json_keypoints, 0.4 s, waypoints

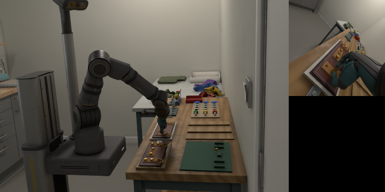R 361 178 29, 1 0 -100, 0 100 0, 9, tips 15 24 90, 15 55 92, 5 36 62. Base. Camera 585 -1309 546, -19 96 -22, 98 19 -6
{"arm": {"points": [360.3, 178.3, 148.8, 361.0, 163.5, 28.9, 360.9, 192.1, 28.7], "thumb": [14.8, 24.5, 90.4], "index": [14.8, 54.9, 91.9], "middle": [5.4, 36.5, 62.0]}, "base": [0.0, 0.0, 0.000]}

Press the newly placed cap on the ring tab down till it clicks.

{"arm": {"points": [361.1, 177.5, 152.9, 361.4, 164.5, 32.9, 361.3, 190.8, 32.9], "thumb": [14.8, 26.5, 90.4], "index": [14.8, 51.9, 91.9], "middle": [5.4, 36.7, 61.7]}, "base": [-0.1, 0.0, 0.000]}
